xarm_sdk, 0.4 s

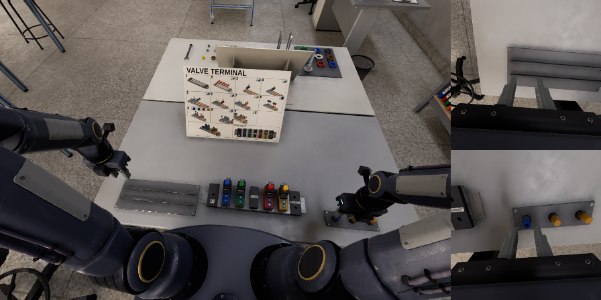R 259 -361 77, -1 0 -100, -1 -100 0, 28. L 302 383 134, -1 0 -100, -1 -100 0, 32. Base. Head 6 57. Camera 42 6 737, 55 5 -84, 10 -100 0
right.set_servo_cartesian([258.8, -360.7, 77.1, -179.8, 0.4, -0.5])
right.set_gripper_position(215)
left.set_servo_cartesian([302.1, 382.7, 133.8, -179.9, 0.3, -0.4])
left.set_gripper_position(247)
base.move(0.0, 0.0, 0.0)
head.move(5.6, 56.7)

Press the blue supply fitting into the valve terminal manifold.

right.set_servo_cartesian([258.8, -362.2, 67.7, -180.2, 0.4, -0.4])
left.set_servo_cartesian([302.1, 382.8, 133.7, -179.9, 0.3, -0.4])
